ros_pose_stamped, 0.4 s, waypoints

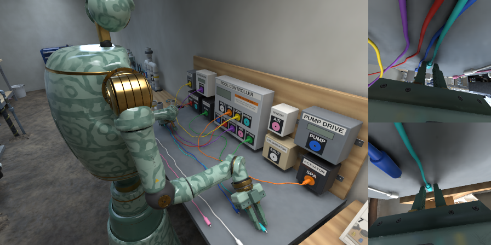R 356 -471 18, 1 -70 -71, 100 3 -1, 20. L 338 373 18, -1 72 -70, -100 1 3, 17. Base. Camera -37 -734 655, 38 79 -48, 89 -46 -6
right_pose: {position: {x: 0.3557, y: -0.4711, z: 0.0177}, orientation: {x: 0.644, y: 0.664, z: -0.270, w: 0.269}}
right_gripper: {position: 0.0205}
left_pose: {position: {x: 0.3385, y: 0.3732, z: 0.0179}, orientation: {x: -0.644, y: 0.659, z: 0.282, w: 0.267}}
left_gripper: {position: 0.0171}
base: {forward: 0.0000, left: 0.0000, turn_left: 0.000}

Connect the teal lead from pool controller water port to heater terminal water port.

right_pose: {position: {x: 0.3561, y: -0.4705, z: 0.0124}, orientation: {x: 0.642, y: 0.666, z: -0.269, w: 0.269}}
left_pose: {position: {x: 0.3381, y: 0.3734, z: 0.0135}, orientation: {x: -0.644, y: 0.659, z: 0.282, w: 0.267}}
base: {forward: -0.0001, left: 0.0000, turn_left: 0.000}
